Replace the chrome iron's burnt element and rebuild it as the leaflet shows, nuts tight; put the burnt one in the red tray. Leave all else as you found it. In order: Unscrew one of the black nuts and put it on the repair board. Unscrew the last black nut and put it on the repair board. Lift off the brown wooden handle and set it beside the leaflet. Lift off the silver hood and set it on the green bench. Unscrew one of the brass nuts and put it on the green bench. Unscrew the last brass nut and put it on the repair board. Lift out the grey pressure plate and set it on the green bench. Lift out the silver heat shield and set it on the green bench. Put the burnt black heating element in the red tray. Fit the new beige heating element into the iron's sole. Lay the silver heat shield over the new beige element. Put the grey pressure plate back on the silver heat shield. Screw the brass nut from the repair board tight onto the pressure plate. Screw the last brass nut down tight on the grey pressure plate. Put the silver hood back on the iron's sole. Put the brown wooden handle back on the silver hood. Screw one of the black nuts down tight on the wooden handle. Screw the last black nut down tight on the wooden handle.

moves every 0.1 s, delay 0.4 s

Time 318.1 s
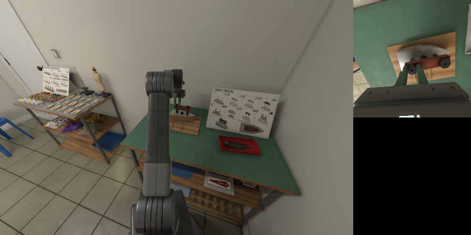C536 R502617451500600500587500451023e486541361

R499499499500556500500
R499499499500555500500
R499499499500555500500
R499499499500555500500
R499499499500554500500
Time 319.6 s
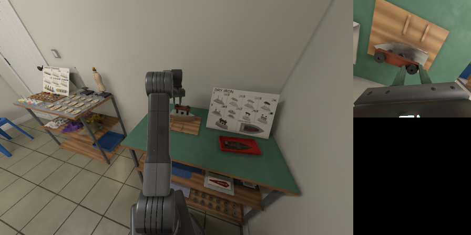C536 R502617451500600500402500481034e486541361

R499499499500446500500
R499499499500445500500
R500499498500445501500
R500499498500445501500
R500499499500445500500
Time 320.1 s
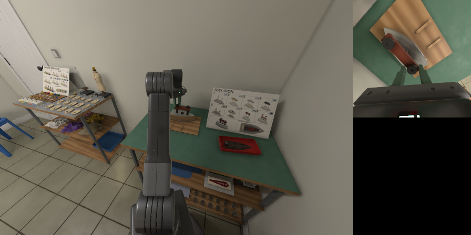C536 R502617451500600500430500429034e486541361

R499499499500445500500
R499499499500445500500
R500499499500445500500
R500499499500445500500
R500499499500445500500
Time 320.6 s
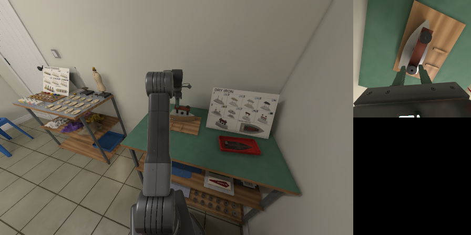C536 R502617451500600500527500404034e486541361

R499499499500445500500
R499499499500445500500
R499499499500444500500
R500499499500444500500
R500499499500445500500
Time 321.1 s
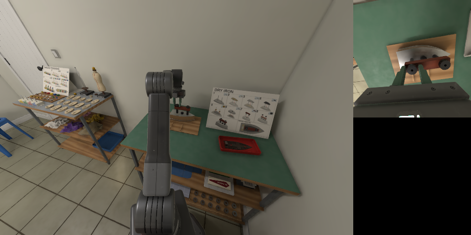C536 R502617451500600500597500475034e486541361

R500499499500445500500
R499499498500445500500
R499499498500447500500
R500499499501454500500
R500499499501464500466
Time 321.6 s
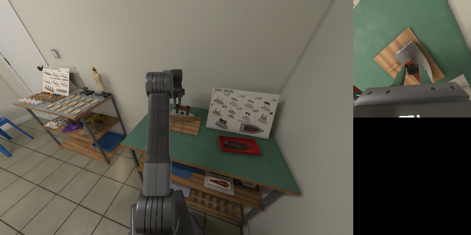C536 R502617451500600500569500572034e486541362

R500499499500480500500
hold
hold
hold
hold
